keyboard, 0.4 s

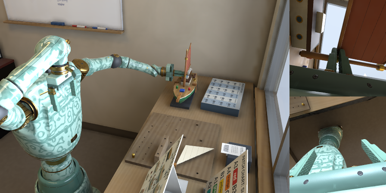R -310 522 878, 0 100 0, -33 0 -94, 110. L 257 773 1635, 96 1 -27, 0 -100 -1, 7. Base. Camera 1800, 0 50 87, 100 1 0

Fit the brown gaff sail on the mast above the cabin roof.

L> f7 x7
